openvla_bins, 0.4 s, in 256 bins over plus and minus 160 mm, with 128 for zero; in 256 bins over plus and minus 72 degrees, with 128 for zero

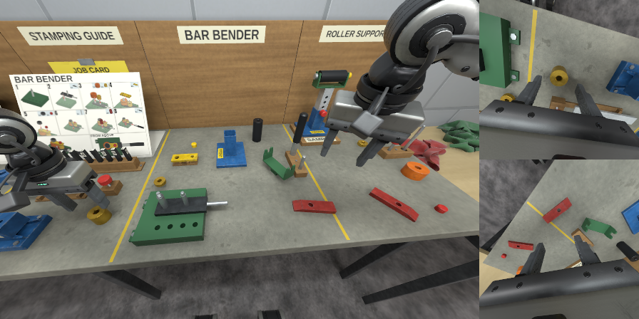R 214 -10 332, 8 63 78, -89 -31 34, 58. L -372 109 389, 0 74 67, -100 6 -7, 66. Base. Head -3 42. Camera 411, 0 -74 -67

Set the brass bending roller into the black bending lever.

128 128 128 128 128 128 134 128 150 148 127 128 128 153 128 128 128 128 128
